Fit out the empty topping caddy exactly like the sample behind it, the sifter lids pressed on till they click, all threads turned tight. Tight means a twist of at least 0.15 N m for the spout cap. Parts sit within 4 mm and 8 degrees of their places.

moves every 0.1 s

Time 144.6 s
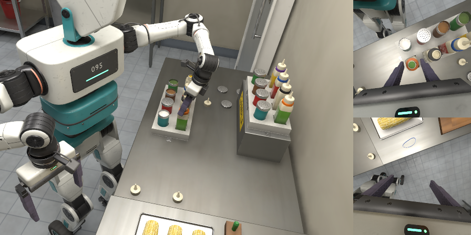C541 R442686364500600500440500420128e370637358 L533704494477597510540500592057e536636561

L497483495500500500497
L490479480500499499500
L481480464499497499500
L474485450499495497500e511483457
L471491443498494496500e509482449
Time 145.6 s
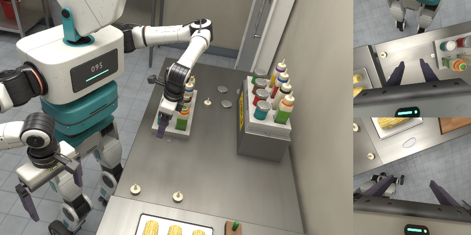C541 R442686364500600500440500420128e370637358 L511695450487599504523499597054e541624515

L472521443498491494500
L472525444497491494500
L473530446498492495500
L476536451498493496500
L479540457498494496500
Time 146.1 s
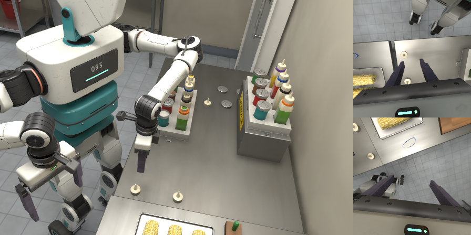C541 R442686364500600500440500420128e370637358 L494711417497600502506498600054e528629483

L488537473498496497500
L495530488
L500519496
L501509498
L501503499
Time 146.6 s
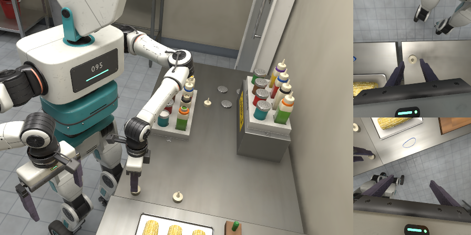C541 R442686364500600500441500420128e370637358 L491724409499600500503500600054e522636474

hold
hold
hold
L500515501500499499500
L500529502
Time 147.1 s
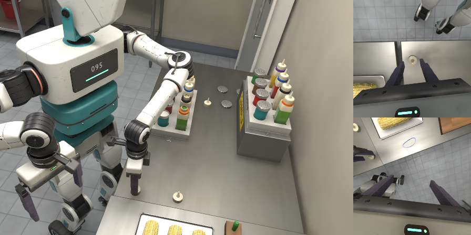C541 R442686364500600500440500420128e370637358 L491729410500600500502500600054e522637474

L500530502500499500500
L501522501500499500460
L500513500500500500460
L500505499499500500460
L500502500499500500460
